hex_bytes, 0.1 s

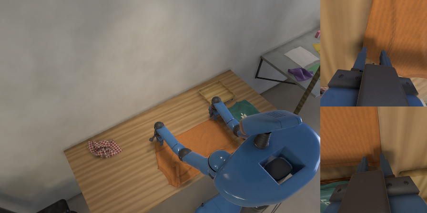R 402 1898 1445, 0 100 0, -54 0 84, 35. L -61 1898 1200, 0 100 0, 53 0 -85, 38. Base. Camera 2741, -2 77 64, 100 3 0

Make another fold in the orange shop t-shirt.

800801826800800800A127FD7FF828800800800976800800800
